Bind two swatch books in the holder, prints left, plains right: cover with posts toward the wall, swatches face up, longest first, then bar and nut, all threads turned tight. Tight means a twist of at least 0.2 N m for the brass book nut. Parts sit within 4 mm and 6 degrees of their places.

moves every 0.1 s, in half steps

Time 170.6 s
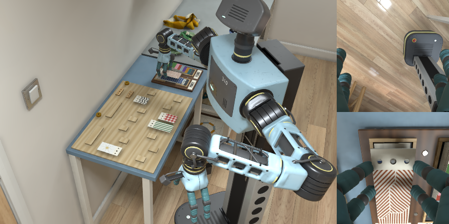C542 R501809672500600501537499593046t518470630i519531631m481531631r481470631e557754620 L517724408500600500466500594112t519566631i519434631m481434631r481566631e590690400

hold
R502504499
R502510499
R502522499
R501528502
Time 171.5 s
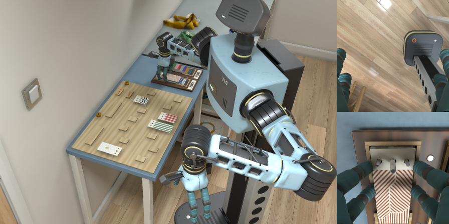C542 R501815672500600501537499593047t518469631i519532631m481532631r481469631e557755619 L517724408500600500466500594112t519566631i519434631m481434631r481566631e590690400

Rt500497500i500503500m500503500r500497500
Rt500495500i500505500m500505500r500495500
Rt500495500i500505500m500505500r500495500
Ri500503500m500503500
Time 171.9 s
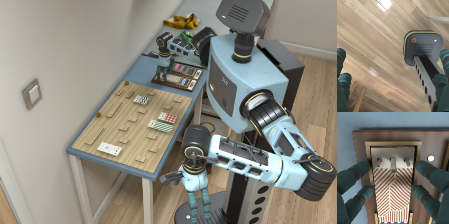C542 R501815672500600501537499593057t518464631i519537631m481536631r481464631e557755619 L517724408500600500466500594112t519566631i519434631m481434631r481566631e590690400

Rr500498500
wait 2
R501490502
R502478499t500498500i500503500m500503500r500497500
R501460495
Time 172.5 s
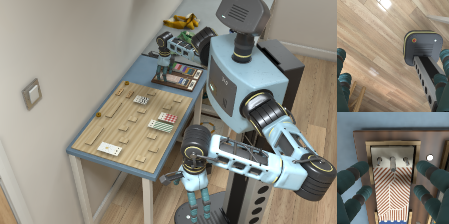C542 R501813672500600501537499593059t518462631i519537631m481537631r481463631e557755619 L517724408500600500466500594112t519566631i519434631m481434631r481566631e590690400

R500448484t500498500i500502500r500498500
R497448458
R494460430
R492478394e534518460
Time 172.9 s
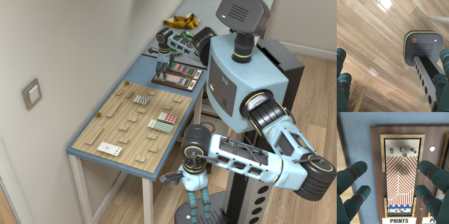C542 R501805667500600502536499593063t518461631i519539631m481539631r481461631e560756617 L517724409500600500466500594112t519566631i519434631m481434631r481566631e590689400

R490490365e538522446
R488498343
R489500331496500500500
R488502330
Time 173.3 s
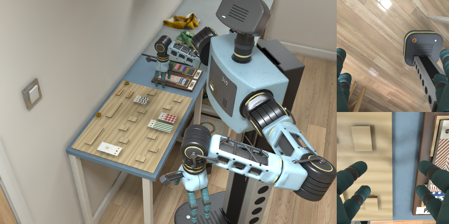C542 R499804643500600502537498593063t518461631i519539631m481539631r481461631e566760607 L517724408500600500466500594112t519566631i519434631m481434631r481566631e590689400

R488502330
R488500330e516518435
R487500328496502500500e512516440
R487500328
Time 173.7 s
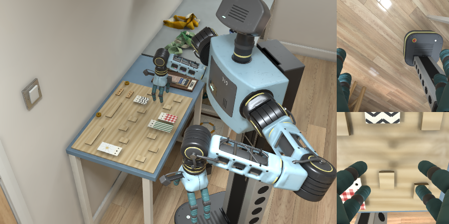C542 R496804614500600502537498593063t518461631i519539631m481539631r481461631e569763596 L517724408500600500466500594112t519566631i519434631m481434631r481566631e590689400

R487502332
R488504343
R488510362
R491524392
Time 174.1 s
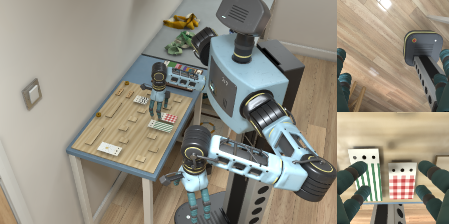C542 R494805588500600501537499593063t518461631i519539631m481539631r481461631e569765587 L517724408500600500466500594112t519566631i519434631m481434631r481566631e590690400

R494534425e496504477
R498536457
R502528483
R501516497
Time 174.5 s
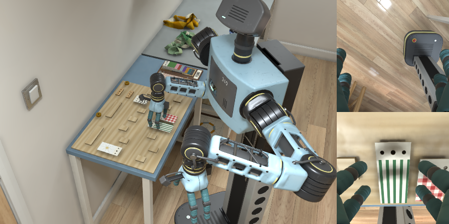C542 R493810578500600501537499593063t518461631i519539631m481539631r481461631e568766583 L517724408500600500466500594112t519566631i519434631m481434631r481566631e590690400

hold
R501502502
hold
hold
R506500510t500488500i500512500m500512500r500488500
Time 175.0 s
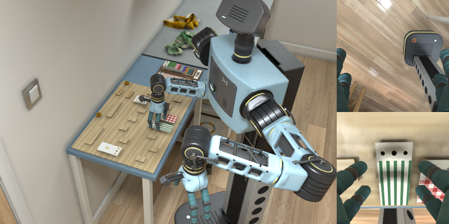C542 R493811578500600500537500593063t518461631i519539631m481539631r481461631e569766583 L517724408500600500466500594112t519566631i519434631m481434631r481566631e590690400

R512500521502500499500t500476500i500524500m500523500r500476500
R525500539503500498500t500480500i500523500m500523500r500477500
R534500555507500496500t500487499
R540500565510500497500
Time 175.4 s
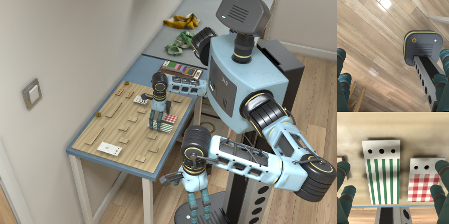C542 R496811583501600502537498593108t518438631i519562631m481562631r481438631e572764585 L517724408500600500466500594112t519566631i519434631m481434631r481566631e590690400

R540500565510500497500t500498500
R532502551
R523506535503500498500
R513508518
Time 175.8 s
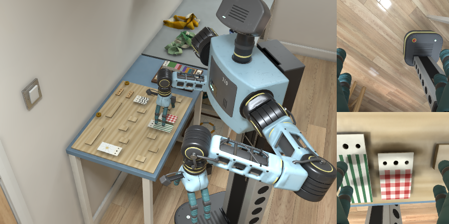C542 R502811592502600506537494593112t518436631i519564631m481565631r481436631e577761587 L517724408500600500466500594112t519566631i519434631m481434631r481566631e590690400

R505508509502500499500
hold
R501504502
R500506500
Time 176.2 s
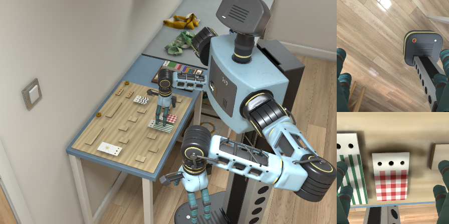C542 R502812592503600507537493593112t518436631i519564631m481565631r481436631e577761588 L517724408500600500466500594112t519566631i519434631m481434631r481566631e590690400

R500512500
hold
R500508500
R501504497e499500505
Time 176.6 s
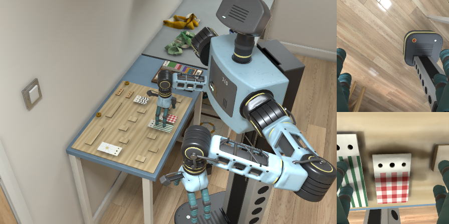C542 R502814592502600507537493593112t518436631i519564631m481565631r481436631e577761587 L517724408500600500466500594112t519566631i519434631m481434631r481566631e590690400

R500502496
R499502494
R497502495
R498502497
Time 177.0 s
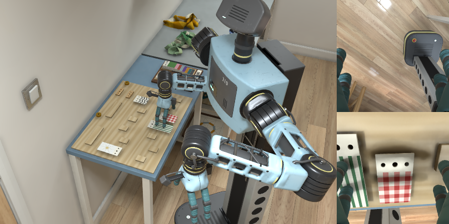C542 R502814591502600506537493593112t518436631i519564631m481565631r481436631e577761588 L517724408500600500466500594112t519566631i519434631m481434631r481566631e590690400

R499502498
hold
Rt500499500
hold
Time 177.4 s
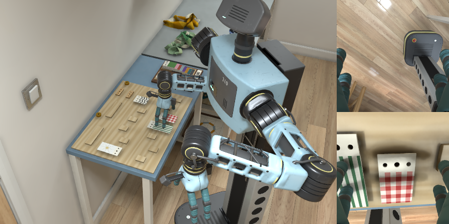C542 R502814591502600506537493593112t518436631i519564631m481565631r481436631e577761588 L517724408500600500466500594112t519566631i519434631m481434631r481566631e590690400

hold
R501492502
R499480498t500506500i500494500m500494500r500506500
R489460488498500501500t500512500i500488500m500488500r500512500
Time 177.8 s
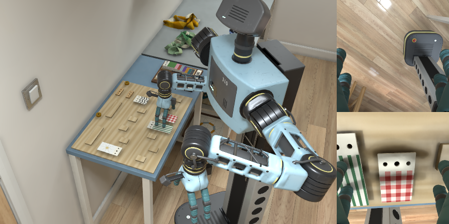C542 R502813591502600506537493593110t518437631i519563631m481563631r481437631e577761588 L517724408500600500466500594112t519566631i519434631m481434631r481566631e590690400

R478448473497500502500t500512500i500488500m500489500r500512500
R464456454492500502500t500511500i500489500m500489500r500511500
R455476438492500502500t500511500i500489500m500489500r500511500
R457504437490500503500t500512500i500489500m500489500r500511500
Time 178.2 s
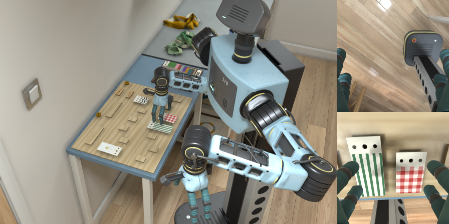C542 R496806584501600503537496593081t518452631i519549631m481549631r481451631e571765585 L517724408500600500466500594112t519566631i519434631m481434631r481566631e590690400

R467526447492500502500t500504500i500491500m500490500r500509500e471514486
R482532469t500504500i500496500m500496500r500504500
R493528488t500500499i500500499m500501500r500500499
R501516497t500506500i500493500m500493500r500507500
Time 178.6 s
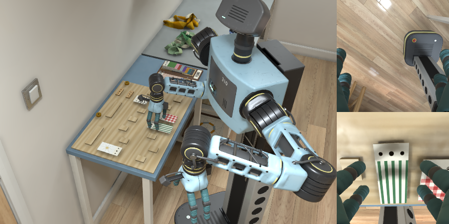C542 R492810577500600500537499593067t518459631i519542631m481542631r481458631e567766584 L517724408500600500466500594112t519566631i519434631m481434631r481566631e590690400

Rt500501500i500498500m500498500r500502500
Rt500506500i500492500m500492499r500508500
Rt500499500i500501500m500501500r500499500
hold
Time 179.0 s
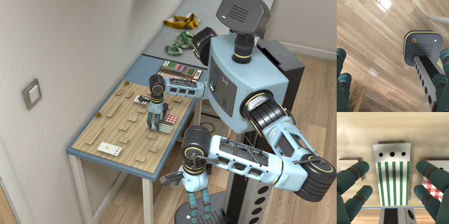C542 R492811577500600500537500593057t518463631i519536631m481537631r481464631e567766583 L517724408500600500466500594112t519566631i519434631m481434631r481566631e590690400

Rm500503500
hold
R500500504
hold
R500500504
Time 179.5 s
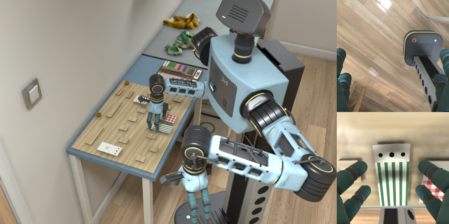C542 R492811577500600500537500593062t518461631i519539631m481540631r481461631e567766584 L517724408500600500466500594112t519566631i519434631m481434631r481566631e590690400

hold
hold
R502508503498498501500t500502500i500497500m500497500r500503500
R503516501498496501500t500507499i500490499m500490499r500510499
R503526501t500503500i500496500m500496500r500504500
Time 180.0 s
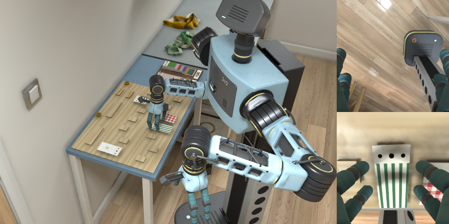C542 R492812577500600499536501593053t518465631i519534631m481535631r481466631e568766584 L517724408500600500466500594112t519566631i519434631m481434631r481566631e590690400

R503530501t500499500i500501500m500501500r500499500
R501528502t500498500m500503500
R501522502
hold
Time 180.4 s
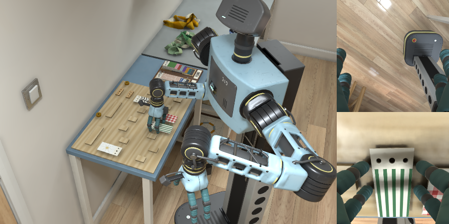C542 R492817577500600499536501593057t518463631i519536631m481537631r481464631e568766584 L517724408500600500466500594112t519566631i519434631m481434631r481566631e590690400

hold
hold
Rt500505500i500495500m500495500r500505500
hold
Rt500505500m500495500r500505500
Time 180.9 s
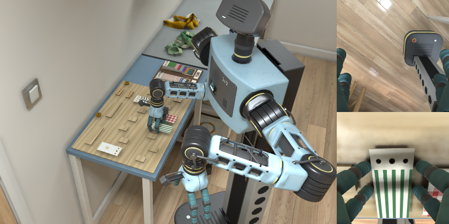C542 R492817577500600500536500593052t518467631i519535631m481534631r481466631e568766584 L517724408500600500466500594112t519566631i519434631m481434631r481566631e590690400

Rt500505500i500495500m500495500r500505500
Ri500495500m500495500r500505500
Rt500501500i500498500m500498500r500502500
Rt500504499i500490498m500490498r500509498
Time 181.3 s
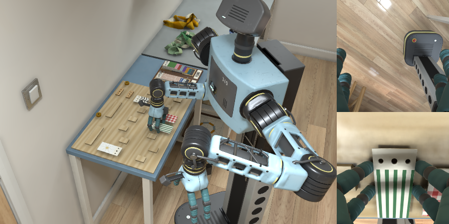C542 R492817577500600500536500593049t518470631i519534631m481533631r481469631e568766584 L517724408500600500466500594112t519566631i519434631m481434631r481566631e590690400

Rt500510498i500482496m500482496r500516496
Rt500513497i500478495m500478495r500520495
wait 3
R501492502
R502480503
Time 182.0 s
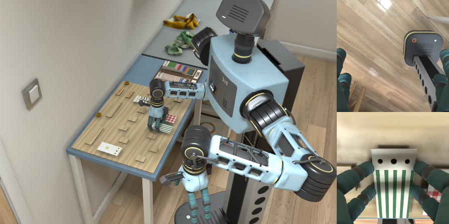C542 R492817577500600499536501593046t518471630i519532631m481531631r481470631e568766583 L517724408500600500466500594112t519566631i519434631m481434631r481566631e590690400

R502458515
R505440532
R507436561
R510446589e500494537
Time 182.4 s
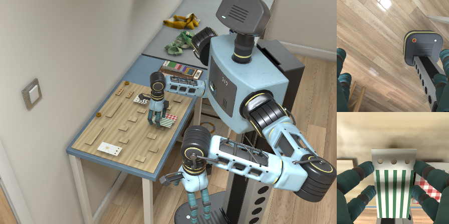C542 R492808581499600499536501593046t518471630i519532631m481531631r481470631e568766585 L517724408500600500466500594112t519566631i519434631m481434631r481566631e590690400

R512466622502500499500
R515482646
R514494660
R515498667
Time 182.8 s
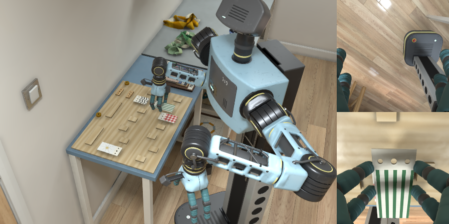C542 R495804603500600499536501593046t518471630i519532631m481531631r481470631e569764593 L517724408500600500466500594112t519566631i519434631m481434631r481566631e590690400

R515500667502500499500e492484562
R517500666e489480566
R515498667
R516498668
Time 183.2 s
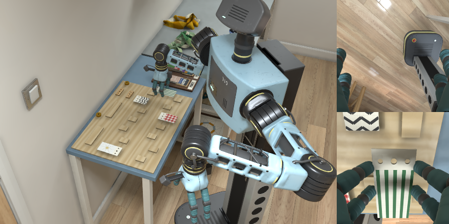C542 R497804630500600499536501593046t518471630i519532631m481531631r481470631e567761603 L517724408500600500466500594112t519566631i519434631m481434631r481566631e590690400

R516500668
R516500664
R515500651
R514500633
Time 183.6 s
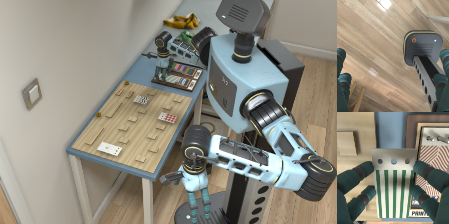C542 R500804658500600499536501593046t518471630i519532631m481531631r481470631e562757615 L517724408500600500466500594112t519566631i519434631m481434631r481566631e590690400

R510506602
R509510571
R504512539
R504512519
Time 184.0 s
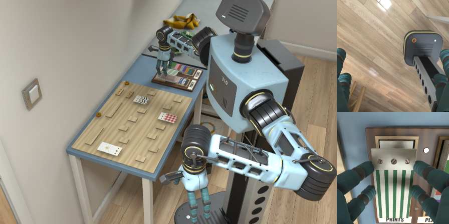C542 R501805672500600499536501593046t518471630i519532631m481531631r481470631e557754621 L517724409500600500466500594112t519566631i519434631m481434631r481566631e590690400

hold
hold
hold
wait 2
R502500499
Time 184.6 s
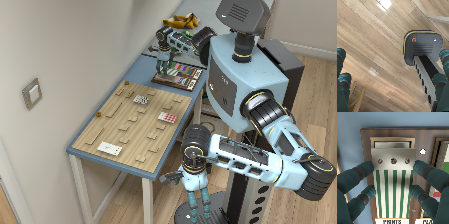C542 R501806673500600500536500593046t518471630i519532631m481531631r481470631e557754621 L517724408500600500466500594112t519566631i519434631m481434631r481566631e590689400

R501500497
hold
hold
hold
R502502499
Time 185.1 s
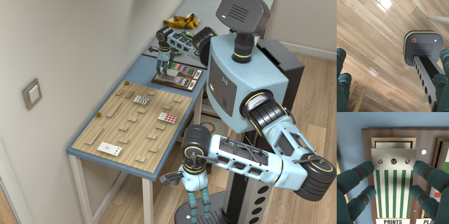C542 R501806672500600500536500593046t518471630i519532631m481531631r481470631e557754621 L517724408500600500466500594112t519566631i519434631m481434631r481566631e590689400

R502504499
R502510499
R502512499
R500512500
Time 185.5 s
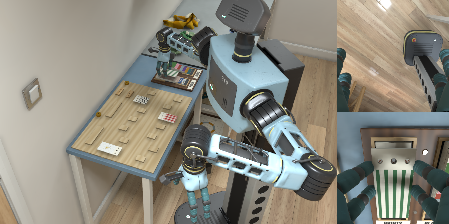C542 R501808672500600500536500593046t518471630i519532631m481531631r481470631e557754620 L517724408500600500466500594112t519566631i519434631m481434631r481566631e590689400

R500506500
hold
hold
R503504501
R503512501
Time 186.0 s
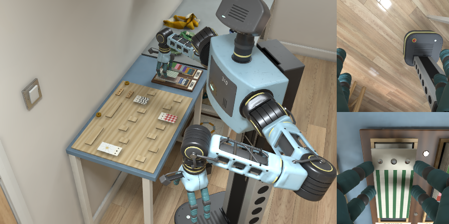C542 R501809672500600500536500593046t518471630i519532631m481531631r481470631e557754620 L517724408500600500466500594112t519566631i519434631m481434631r481566631e590689400

R502522499
R500530500
R500528500e500500500
R503522501t500509498i500485497m500485497r500515497
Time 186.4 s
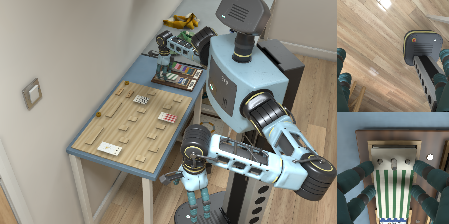C542 R501814672500600500536500593046t518471630i519532631m481531631r481470631e556755620 L517724408500600500466500594112t519566631i519434631m481434631r481566631e590690400

R503512501t500503499i500495499m500495499r500505499
Rt500499500i500501500m500501500r500499500
Rt500497500i500503500m500503500r500497500
Rt500495500i500505500m500505500r500495500
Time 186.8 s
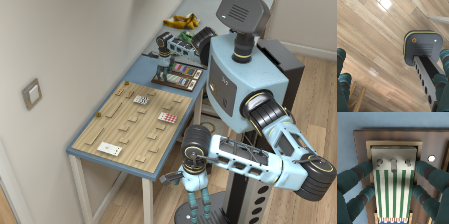C542 R501815672500600500536500593051t518468630i519534631m481534631r481467631e557755620 L517724408500600500466500594112t519566631i519434631m481434631r481566631e590690400

Rt500494500i500505500m500505500r500494500
Ri500502500m500503500r500496500
hold
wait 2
R500490500
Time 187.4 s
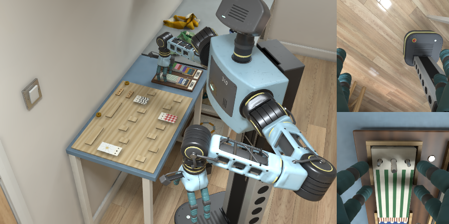C542 R501815672500600500536500593059t518463630i519537631m481537631r481463631e557755620 L517724408500600500466500594112t519566631i519434631m481434631r481566631e590690400

R500480500500498500500t500498500i500502500m500502500r500497500
R499458494500496500500
R497444486500490500500m500502500
R486440464500478500500
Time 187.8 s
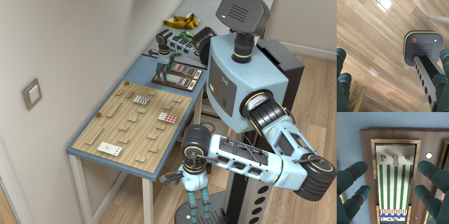C542 R501809671500600500534500594062t518461630i519539631m481539631r481461631e558754620 L517724409500600500466500594112t519566631i519434631m481434631r481566631e590689400

R476450442500462500500
R460466410500440500500
R449484384497422499500
R442494363497408499500
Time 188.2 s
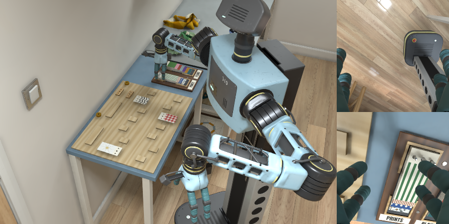C542 R495802659500600501505499600062t518461630i519539631m481539631r481461631e560754619 L517724408500600500466500594112t519566631i519434631m481434631r481566631e590689400

R439500353497402499500
R436500348497398499500e487492514
R436500348496398500500e472490523
R436500348496398500500
